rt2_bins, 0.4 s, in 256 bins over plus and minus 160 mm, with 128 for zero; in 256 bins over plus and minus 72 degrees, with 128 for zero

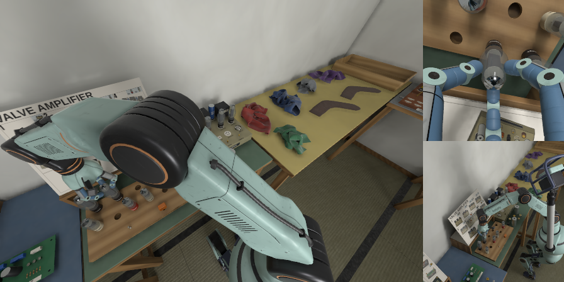R 416 396 130, -1 -1 -100, 24 97 -1, 31, tips 0 -23 147, 20 12 147, -21 12 147. Base. Camera 43 170 629, 55 -34 -77, -52 -85 0

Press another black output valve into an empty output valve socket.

0 128 128 128 128 128 128 234 128 141 121 111 118 117 145 118 117 128 128 128
